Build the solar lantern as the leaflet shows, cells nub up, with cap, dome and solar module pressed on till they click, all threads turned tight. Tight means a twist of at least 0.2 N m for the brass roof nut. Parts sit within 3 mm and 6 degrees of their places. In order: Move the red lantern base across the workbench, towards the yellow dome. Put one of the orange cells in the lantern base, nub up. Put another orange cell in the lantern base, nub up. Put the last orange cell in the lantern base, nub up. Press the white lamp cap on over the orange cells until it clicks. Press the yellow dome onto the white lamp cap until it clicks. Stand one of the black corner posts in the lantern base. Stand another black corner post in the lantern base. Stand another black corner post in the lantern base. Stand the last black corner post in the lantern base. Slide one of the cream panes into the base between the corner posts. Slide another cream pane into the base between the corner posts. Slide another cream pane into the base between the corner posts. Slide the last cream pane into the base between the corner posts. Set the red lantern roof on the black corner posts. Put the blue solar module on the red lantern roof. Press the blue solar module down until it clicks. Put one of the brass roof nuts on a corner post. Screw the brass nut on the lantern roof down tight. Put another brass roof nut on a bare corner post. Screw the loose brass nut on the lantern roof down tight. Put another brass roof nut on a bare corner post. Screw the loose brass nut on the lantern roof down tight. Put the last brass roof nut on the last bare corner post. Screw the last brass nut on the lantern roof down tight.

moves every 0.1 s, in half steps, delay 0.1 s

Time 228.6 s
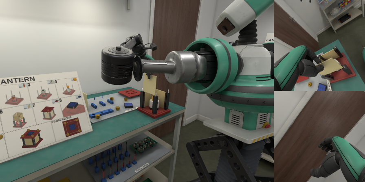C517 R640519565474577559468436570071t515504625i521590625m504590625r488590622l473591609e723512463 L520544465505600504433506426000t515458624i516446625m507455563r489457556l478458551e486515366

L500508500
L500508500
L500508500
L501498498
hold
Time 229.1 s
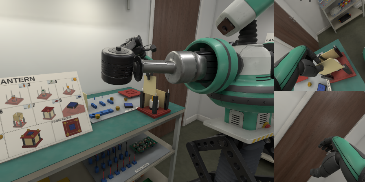C517 R640519565474577559468436570071t515504625i521590625m504590625r488590622l473591609e723512463 L520546465505600504433506426000t515457624i516446625m507455563r489457556l478458551e486515365

hold
L500500500
hold
hold
L500494500
L500488500
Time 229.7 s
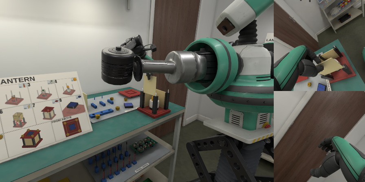C517 R640519565474577559468436570071t515504625i521590625m504590625r488590622l473591609e723512464 L520545465505600504433506426000t515457624i516446625m507455563r489457556l478458551e486515365

hold
hold
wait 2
L500500500498502501500
L500502500
L500506500
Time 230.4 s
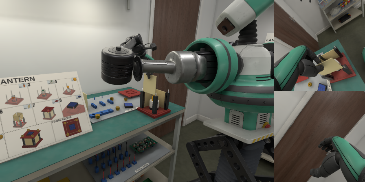C517 R640519565474577559468436570071t515504625i521590625m504590625r488590622l473591609e723512463 L520544465505600503433505426000t515457624i516446625m507455563r489457556l478458551e486515366

L500508500
L500508500
L500508500
L500510500
L500498500
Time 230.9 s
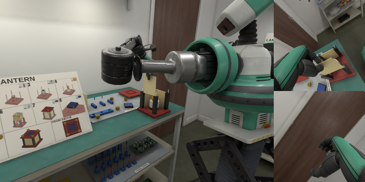C517 R640519565474577559468436570071t515504625i521590625m504590625r488590622l473591609e723512463 L520546465505600503433506426000t515457624i516446625m507455563r489457556l478458551e486515366

L501496498
hold
hold
hold
hold
L500494500
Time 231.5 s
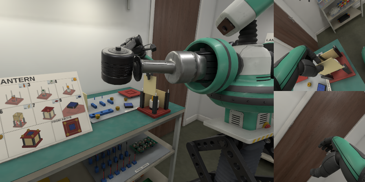C517 R640519565474577559468436570071t515504625i521590625m504590625r488590622l473591609e723512463 L520545465505600503433505426000t515457624i516446625m507455563r489457556l478458551e486515366

L502490499
L502490499
hold
hold
hold
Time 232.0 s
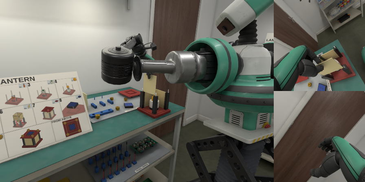C517 R640519565474577559468436570071t515504625i521590625m504590625r488590622l473591609e723512463 L520544465505600503433505426000t515457624i516446625m507455563r489457556l478458551e486515367

L500500500
L498502501500502500500
L498504501
L500506500
L500508500
L500508500
L500508500
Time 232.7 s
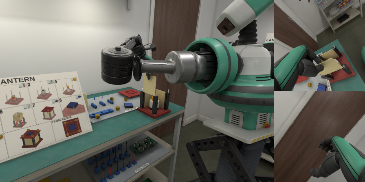C517 R640519565474577559468436570071t515504625i521590625m504590625r488590622l473591609e723512463 L520546465505600503432505427000t515457624i516446625m507455563r489457556l478458551e486515367

L500510500
hold
L499502498
hold
hold
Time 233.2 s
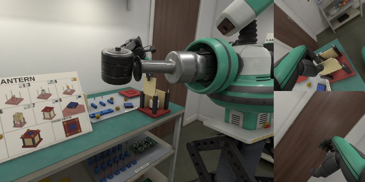C517 R640519565474577559468436570071t515504625i521590625m504590625r488590622l473591609e723512463 L520547465505600503432505427000t515457624i516446625m507455563r489457556l478458551e486515366

hold
L500530500
L500562500
L500576500
L498576501
